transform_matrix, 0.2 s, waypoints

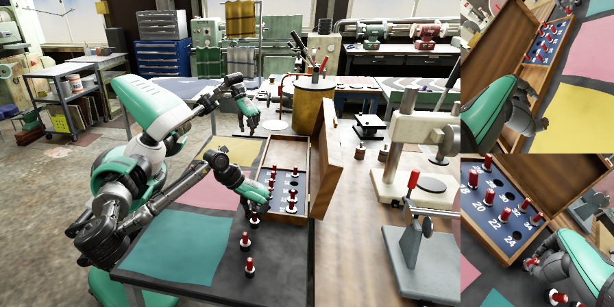R 588 -271 48, 0 0 -100, 98 19 0, 2, tips 15 33 124, 17 57 125, 7 43 67, -10 40 59, -21 39 54. L 513 172 112, -1 -1 -100, -72 70 0, 25, tips 15 -19 125, 15 -75 125, 7 -44 74, -10 -40 66, -21 -39 59. Base. Camera 643 -932 606, -16 87 -47, 99 16 -3
right matrix: -0.186 0.983 -0.001 0.588 0.983 0.186 0.002 -0.271 0.002 -0.001 -1.000 0.048; gripper: 0.002; thumb: 0.015 0.033 0.124; index: 0.017 0.057 0.125; middle: 0.007 0.043 0.067; ring: -0.010 0.040 0.059; little: -0.021 0.039 0.054
left matrix: -0.698 -0.716 -0.006 0.513 -0.716 0.698 -0.007 0.172 0.009 0.000 -1.000 0.112; gripper: 0.025; thumb: 0.015 -0.019 0.125; index: 0.015 -0.075 0.125; middle: 0.007 -0.044 0.074; ring: -0.010 -0.040 0.066; little: -0.021 -0.039 0.059
base: 0.000 0.000 0.000

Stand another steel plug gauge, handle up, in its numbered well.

right matrix: -0.186 0.983 0.000 0.588 0.983 0.186 0.002 -0.271 0.002 0.000 -1.000 0.060; gripper: 0.000; thumb: 0.017 0.050 0.119; index: 0.019 0.040 0.118; middle: 0.007 0.043 0.064; ring: -0.010 0.041 0.057; little: -0.021 0.040 0.053
left index: 0.015 -0.074 0.125; ring: -0.010 -0.040 0.065
